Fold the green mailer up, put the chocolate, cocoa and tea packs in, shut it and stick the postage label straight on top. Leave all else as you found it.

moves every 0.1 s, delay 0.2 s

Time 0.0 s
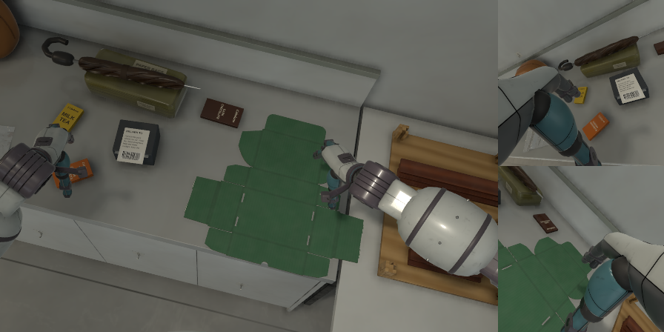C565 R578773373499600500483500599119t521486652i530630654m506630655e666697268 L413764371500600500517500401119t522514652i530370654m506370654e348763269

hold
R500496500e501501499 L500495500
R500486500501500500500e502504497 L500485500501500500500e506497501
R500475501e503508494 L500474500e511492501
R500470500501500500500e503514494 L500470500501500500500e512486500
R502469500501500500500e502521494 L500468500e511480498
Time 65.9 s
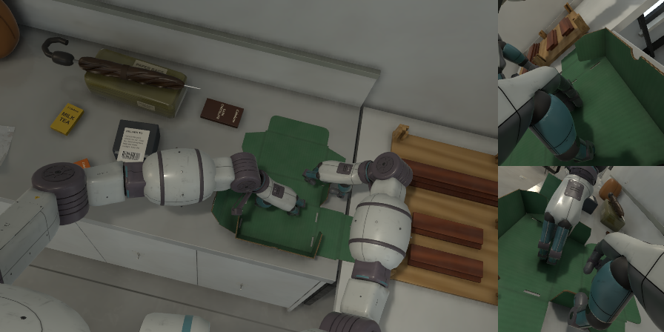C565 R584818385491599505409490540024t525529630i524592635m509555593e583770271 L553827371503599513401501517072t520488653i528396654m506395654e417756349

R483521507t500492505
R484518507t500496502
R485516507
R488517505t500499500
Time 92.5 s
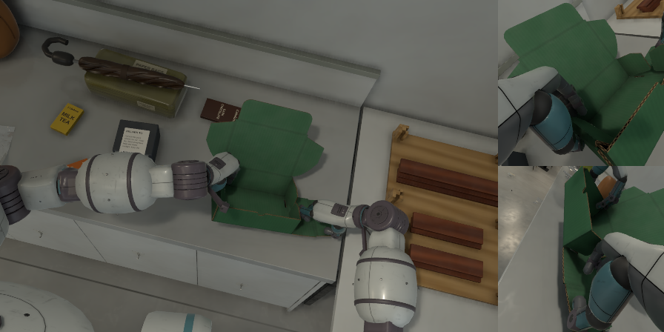C565 R581820355490599505414489550029t524524633i524592635m509554593e590765234 L511800377501600500446501416038t505474652i530420654m508411656e381762348

L499521500499501501500t516484499i500502500m498507498
L499519501499501502500t516482498i500503499m498508498
L500520501499501502500t515481498i500503499
Rt501499500 L500521500499501502500
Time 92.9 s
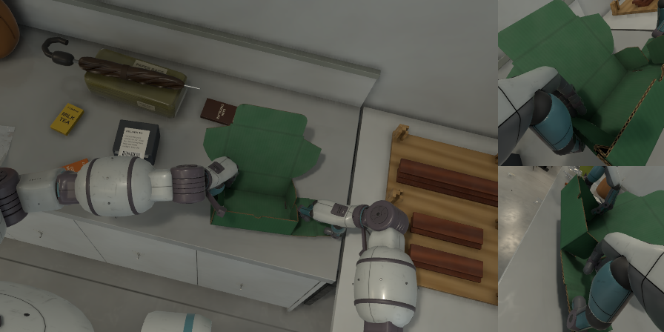C565 R581820355490599505414489550029t524524634i524592635m509554593e590765234 L510808377501600501443501418038t507475653i530420654m508412655e379764346

R501500499 L499522500498501502500t514478497i500503499m498509498
R504493499 L499521501498500502500t513475496i500505499m498510498e502502498
R506486498 L499520501498502503500t508484499i500503500m499507499
R508481498 L499517501498508504500t499499500i500498501m500502500
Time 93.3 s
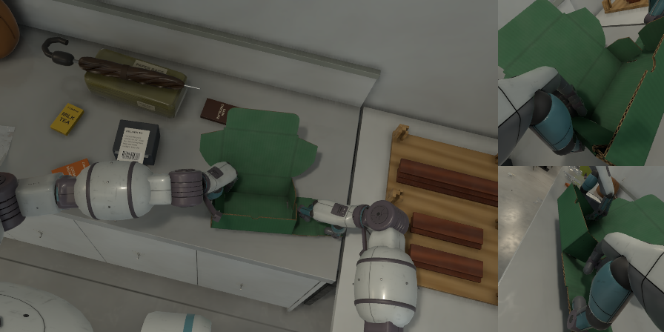C565 R582820355490599505414489550029t524524633i524592635m509554593e591764234 L510815377501600502438502421035t509473653i530424653m508412655e377765345

R508481498t500501500 L498513501498513503500t495506500i500496501m501501500
R508480500t499501500 L497506502498516501500i500496500m501500500
R506482499 L498501502498517500500t497505500
R503489498 L498501501499518500500
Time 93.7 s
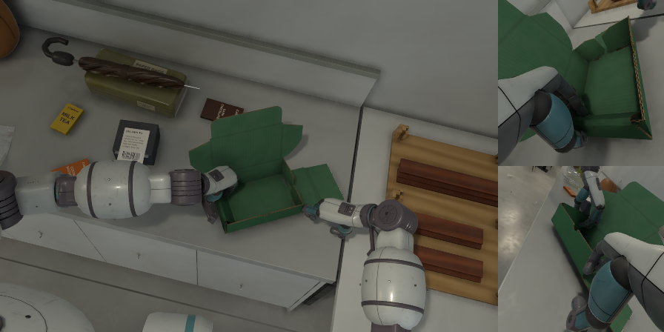C565 R585812354490599506414488551029t525523633i524592635m509554593e593761233 L510820377499600501427500431034t510472653i530423653m508412655e375762347

L499501500499518500500m500501500e494482512
L499502499499519500500i500501500m500502500
L499502500499519500500m500503500
L498502500499519500500
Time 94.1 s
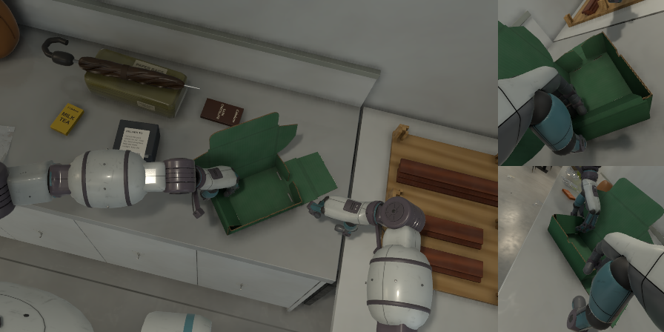C565 R586808353490599506414489550029t524524633i524592635m509554593e594759233 L509820377499600501412499452038t508475653i530421653m508412655e373755351

L498501501499518500500
L499501501499518500500
L499501500499516500500i500502500
L499501500499510500500
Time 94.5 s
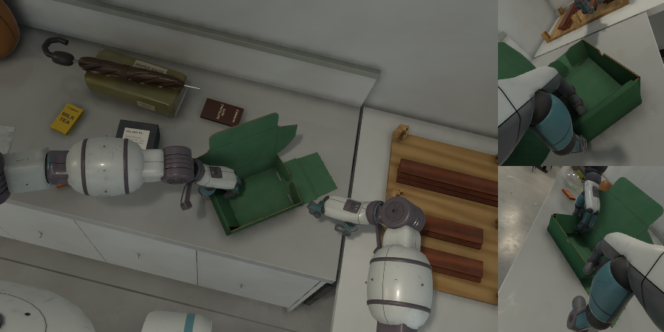C565 R586808354490599506414489550029t524524633i524592635m509554593e594759233 L509820377499600501403499477038t509476653i530420653m508415655e373749355

hold
Lt499498499i500503499
Lt499497499
hold
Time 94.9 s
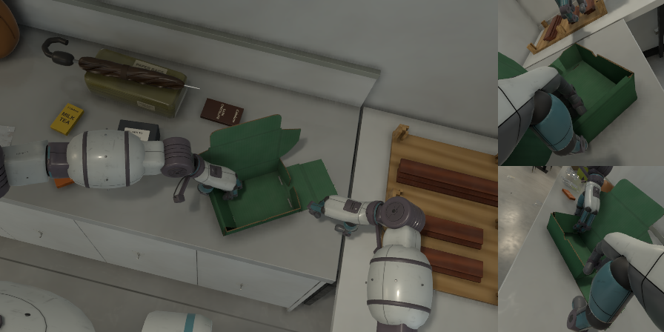C565 R586808353490599506414489550029t524524633i524592635m509554593e594759233 L509820377499600500401499489039t509476653i530420654m508415655e373747356

Lt498497499i500503499
L501501501t498496500
hold
L501500500
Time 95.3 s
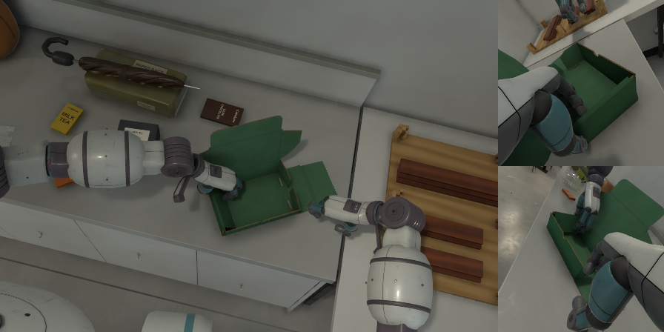C565 R586808353490599506414488550029t524524633i524592635m509554593e594759233 L509820377499600500401499489038t508476652i530421653m508415655e373747356

hold
Lt499495499
Lt511490500i501496502m498501500
L498502496500496498500t513488500m498502500
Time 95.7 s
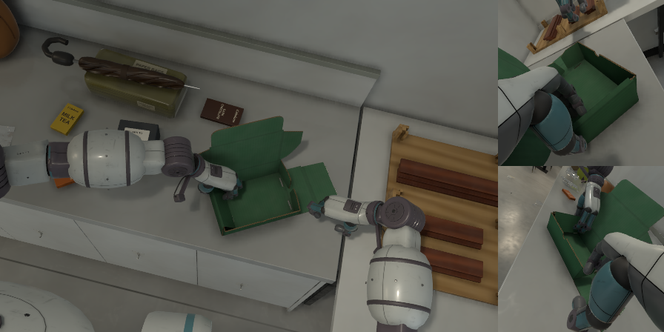C565 R586808353490599506414488550029t524524633i524592635m509554593e594759233 L509820378499600500401499489038t507476653i530421653m508415655e373747356

L495504491501489495500t515488499i500496501
R499500500 L492507488501485493500t511491499
L491507486501484492500t507495499m500502499e476528477
L494506490502489494500t500499500i500502500
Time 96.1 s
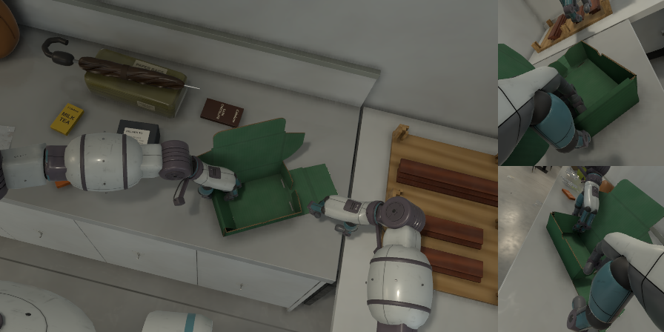C565 R586808354490599506414488550029t524524633i524592635m509554593e594759233 L508821375503600501402503479030t521466653i530416655m506416655e368753352

L497505495501495497500t498487497i500511498m500507498
L499505499t498475492i500520494m500511496
L499505500500500499500t501468488i500523492m500513495
L499505500501500499500
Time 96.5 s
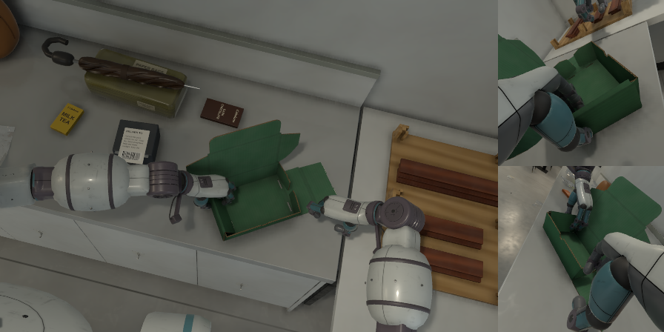C565 R586808353490599506414488550029t524524633i524592635m509554593e594759233 L506822372511599503407511466026t523464653i530418654m506418654e363759347

L500505499501500499500t501469488i499521493m500512496
L500505499t501470489
L500506500500500499500m501512496
L501507500499500502500
